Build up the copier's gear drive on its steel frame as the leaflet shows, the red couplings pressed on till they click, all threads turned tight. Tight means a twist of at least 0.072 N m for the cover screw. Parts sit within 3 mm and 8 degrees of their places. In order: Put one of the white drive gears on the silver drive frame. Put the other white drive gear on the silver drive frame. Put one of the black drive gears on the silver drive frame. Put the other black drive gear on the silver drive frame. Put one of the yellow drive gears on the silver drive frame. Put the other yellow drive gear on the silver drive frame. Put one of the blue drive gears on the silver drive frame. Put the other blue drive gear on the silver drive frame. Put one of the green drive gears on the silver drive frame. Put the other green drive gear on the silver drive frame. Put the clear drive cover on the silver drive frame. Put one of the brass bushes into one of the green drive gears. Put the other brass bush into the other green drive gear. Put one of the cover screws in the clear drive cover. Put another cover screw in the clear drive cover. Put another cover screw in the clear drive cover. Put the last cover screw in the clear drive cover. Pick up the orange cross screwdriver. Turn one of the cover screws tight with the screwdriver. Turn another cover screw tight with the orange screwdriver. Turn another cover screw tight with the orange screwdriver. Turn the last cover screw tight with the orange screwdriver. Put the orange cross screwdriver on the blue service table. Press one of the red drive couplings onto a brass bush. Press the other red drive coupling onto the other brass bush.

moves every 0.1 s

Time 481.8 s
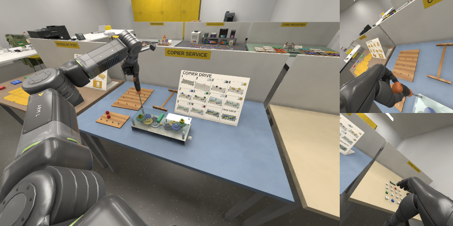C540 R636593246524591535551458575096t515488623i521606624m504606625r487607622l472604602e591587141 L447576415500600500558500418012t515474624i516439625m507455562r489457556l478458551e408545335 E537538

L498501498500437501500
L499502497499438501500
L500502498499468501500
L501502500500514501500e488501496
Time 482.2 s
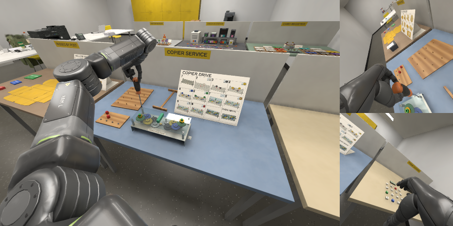C540 R636593246524591535551458575096t515488623i521606624m504606625r487607622l472604602e590587141 L446576414500600500594500465012t515474624i516440625m507455562r489457556l478458551e425542342 E537538

L500501502500550500500t502489498i501509498
L500501501499562499500
L501501501499564500500
L503502502500564500500
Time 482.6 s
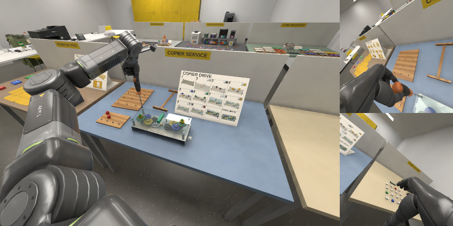C540 R636594247524591535551458575096t515488623i521606624m504606625r487607622l472604602e591587141 L447577415500600499537500407012t516474625i516439625m507455562r489457556l478458551e409546335 E537538

L505502502500562499500
L504502501500558499500e481507485
L503501500501547499500
L501499500501525499500
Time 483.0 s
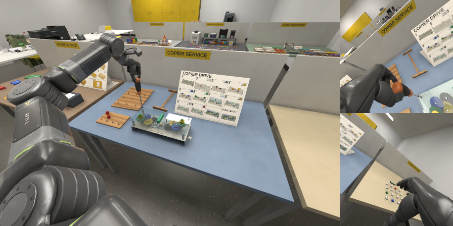C540 R636594247524591535551458575096t515488623i521606624m504606625r487607622l472604602e591587141 L448577415500600500467500406012t516474625i516439626m507455562r489457556l478458551e400549329 E537538

L500497501501505500500
L500497501500491500500
L501498500500482500500
L500499500500472500500
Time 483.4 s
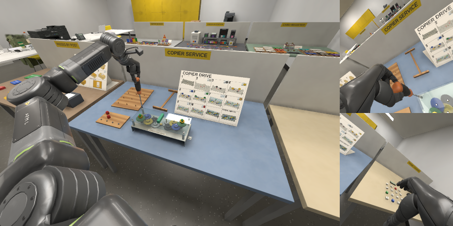C540 R636593247524591535551458575096t515488623i521606624m504606625r487607622l472604602e591587141 L448576415500600500482500402012t516474625i515439626m507455562r489457556l478458551e400549329 E537538

L499500500500461500500
L498500500500449500500e519490513
L498500499500441500500
L498501499500437501500
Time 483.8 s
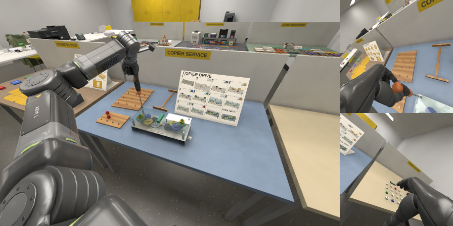C540 R636593247524591535551458575096t515488623i521606624m504606625r487607622l472604602e591587141 L447576415501600500552500414012t516474625i516439626m507455562r489457556l478458551e407546334 E537538

L498501498499436501500e549484525
L499502497499436501500
L500502497499455501500
L501502500499501501500
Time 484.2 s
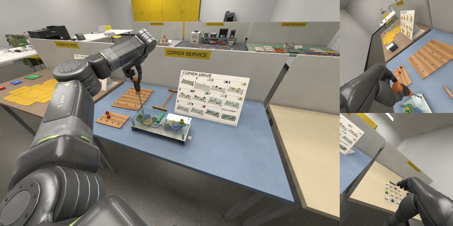C540 R636594246524591535551458575096t515488623i521606624m504606625r487607622l472604602e590587141 L446576414500600500595500468012t516474625i516439626m507455562r489457556l478458551e425542342 E537538

L500501502499541500500e464506486
L499502502499559499500t500491498
L500502501500564499500
L503502501500565500500
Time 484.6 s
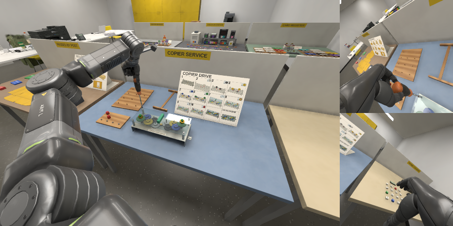C540 R636594247524591535551457575096t515488623i521606624m504606625r487607622l472604602e591587141 L447577415500600500544500410012t516474625i515439626m507455562r489457556l478458551e410546336 E537538

L504502501500564500500
L504502501500561500500
L503501501500553499500
L502499501501531499500
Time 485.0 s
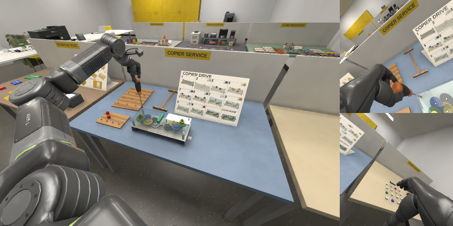C540 R636594247524591535551458575096t515488623i521606624m504606625r487607622l472604602e591587141 L448577415500600499469499405012t516474625i515439626m507455562r489457556l478458551e400550330 E537538

L500498501501510499500
L500497501500494500500e500496498
L500498500500485500500
L500498500500475500500
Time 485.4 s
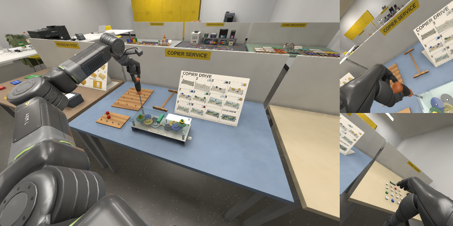C540 R636594247524591535551458575096t515488623i521606624m504606625r487607622l472604602e591587141 L448577415500600500479500402012t515474625i516439626m507455562r489457556l478458551e400550329 E537538

L499499500500465500500
L499500500500452500500
L498500499500443500500e526487517
L498501499500438501500
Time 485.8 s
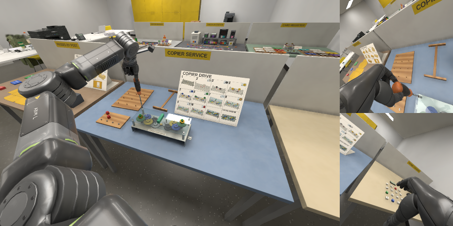C540 R636594247524591535551458575096t515488623i521606624m504606625r487607622l472604602e591587141 L447577415501600500546500411012t515474625i516439626m507455562r489457556l478458551e406547333 E537538

L498501498499436501500
L499502497499436501500e553487524
L500502497499445501500
L500502499499487501500
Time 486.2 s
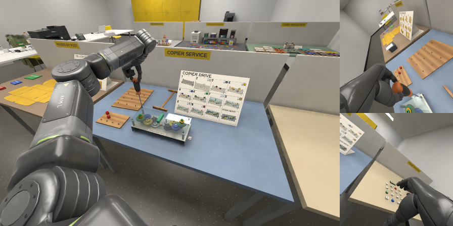C540 R636594246524591535551458575096t515488623i521606624m504606625r487607622l472604602e590587141 L446577414500600500595500470012t515474625i516439626m507455562r489457556l478458551e424541342 E537538

L501502502499531500500
L499502502500557499500e451508480
L500502502500563499500
L502502501500564500500
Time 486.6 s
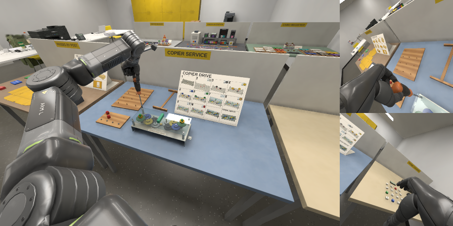C540 R636593247524591535551457575096t515488623i521606624m504606625r487607622l472604602e591587141 L447577415500600500550500413012t515474625i515439626m507455562r489457556l478458551e411544336 E537538

L504502501500564500500
L505502501500561500500
L504501501500557499500
L502501501501541499500
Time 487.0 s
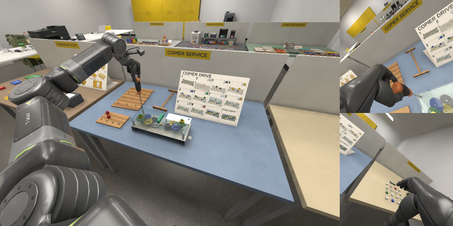C540 R636593247524591535551458575096t515488623i521606624m504606625r487607622l472604602e591587141 L448577415500600499472499404012t515474625i515439626m507455562r489457556l478458551e401549330 E537538

L500501501501520499500
hold
hold
L501499500500499500500
L500498501500496500500
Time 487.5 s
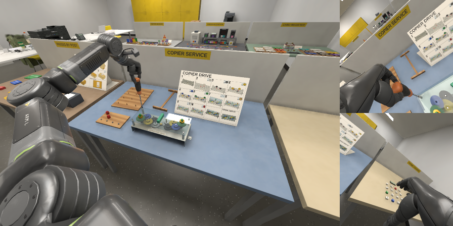C540 R636593247524591535551458575096t515488623i521606624m504606625r487607622l472604602e591587141 L448577415500600500464500407012t515474625i515439626m507455562r489457556l478458551e400550329 E537538

L500497501500491500500
L500498501500485500500i502511496
L500498500500475500500e504494502
L499499499500465501500
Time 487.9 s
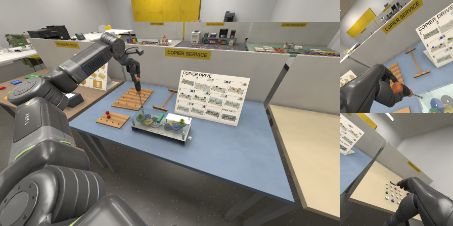C540 R636593246524591535551458575096t515488623i521606624m504606625r487607622l472604602e591587141 L448576415500600500484500401012t515474625i516439625m507455562r489457556l478458551e400549329 E537538

L499499499500452501500
L498501499500443500500
L498501499500437500500e537484522
L498501499500437501500
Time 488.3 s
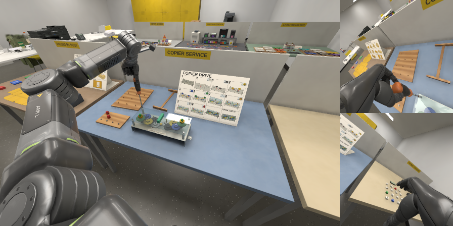C540 R636593247524591535551458575096t515488623i521606624m504606625r487607622l472604602e591587141 L447576415501600500556500417012t515474625i516439625m507455562r489457556l478458551e410545335 E537538

L499501498499437501500
L500502497499445501500
L501502499499486501500e514498505
L501502502500531500500
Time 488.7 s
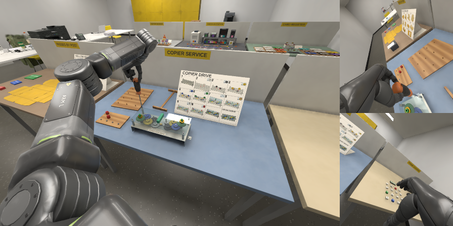C540 R636594246524591535551458575096t515488623i521606624m504606625r487607622l472604602e590587141 L446577414500600500594500466012t515474625i516440625m507455562r489457556l478458551e424541342 E537538

L499501502500557499500
L499501501499564499500
L502502501500564500500e457514476
L504501502500564500500t501489497i501509497
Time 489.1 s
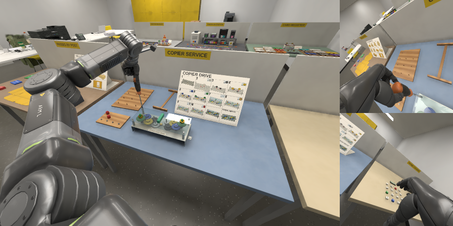C540 R636593247524591535551457575096t515488623i521606624m504606625r487607622l472604602e591587141 L447577415500600499539500408012t515474625i516440625m507455562r489457556l478458551e407546334 E537538

L505501501500561500500
L504501501501558499500
L502499501501540499500
L500497501501516499500
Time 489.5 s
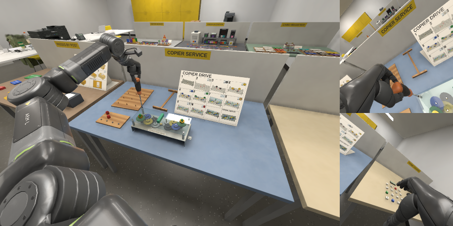C540 R636593247524591535551458575096t515488623i521606624m504606625r487607622l472604602e591587141 L448577415499600500467500406012t515474624i516439625m507455562r489457556l478458551e400550329 E537538

L501497500500497499500
L501497500500487499500
L500498500500478500500
L499499500500468501500e506493503
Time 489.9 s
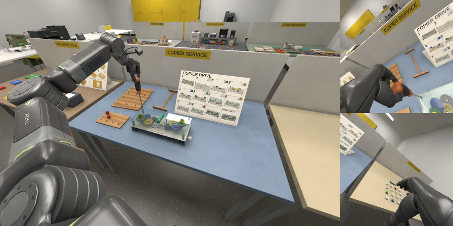C540 R636593247524591535551458575096t515488623i521606624m504606625r487607622l472604602e591587141 L448576415500600500481500402012t515474624i516439625m507455562r489457556l478458551e400550329 E537538

L498500500500456501500
L498500500500445500500
L499501499500439500500
L498501498500437501500e542485523
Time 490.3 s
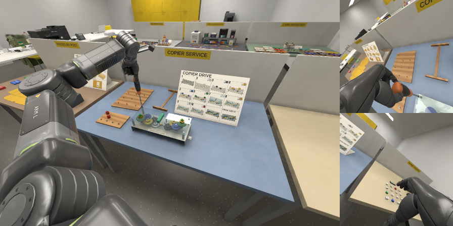C540 R636593247524591535551458575096t515488623i521606624m504606625r487607622l472604602e591587141 L447576415501600500550499413012t515474624i516439625m507455562r489457556l478458551e408545335 E537538

L498501497499436501500
L499502497499439501500
L501502498499472501500
L502502501499520501500e484500493
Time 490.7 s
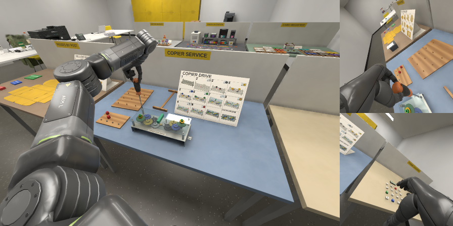C540 R636594247524591535551458575096t515488623i521606624m504606625r487607622l472604602e590587141 L446577414500600500595500468012t515474624i516439625m507455562r489457556l478458551e425542342 E537538

L500501502500551500500
L500501501500561499500
L501501501499564499500
L503501502499565500500
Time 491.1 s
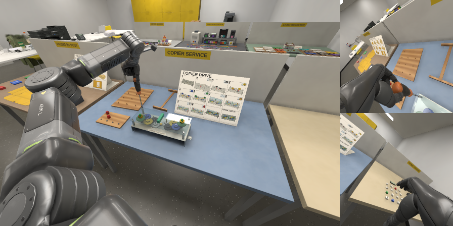C540 R636593247524591535551457575096t515488623i521606624m504606625r487607622l472604602e591587141 L447577415500600500545500411012t515474624i516439625m507455562r489457556l478458551e408546335 E537538

L505501502500562499500
L505501501501558499500
L503500500501545499500
L501498500
